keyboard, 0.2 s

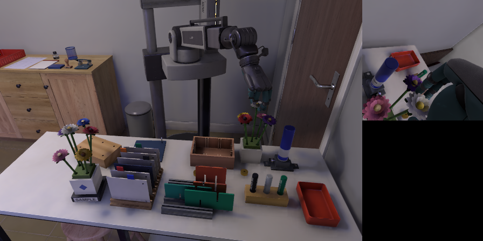R 250 410 734, -2 100 1, 35 2 -94, 35, tips 14 19 121, 24 70 123, 6 69 122, -8 29 65, -17 31 57. Base. Camera 653, -2 53 84, 100 4 0

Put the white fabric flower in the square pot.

> a1 r1 x1 middle 0 1 0 ring 0 -1 0
